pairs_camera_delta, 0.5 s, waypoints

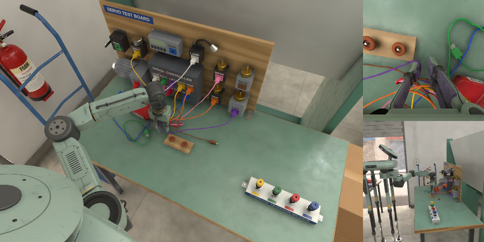R -84 30 1156, 6 56 82, -95 -21 21, 22. Base. Camera 1008, -6 -56 -83

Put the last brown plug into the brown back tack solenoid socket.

position x=-2 y=-7 z=-36 rotation rx=+0.0 ry=+0.0 rz=-0.1 grip=+1 | base forward=+0 left=+0 turn_left=+0.0
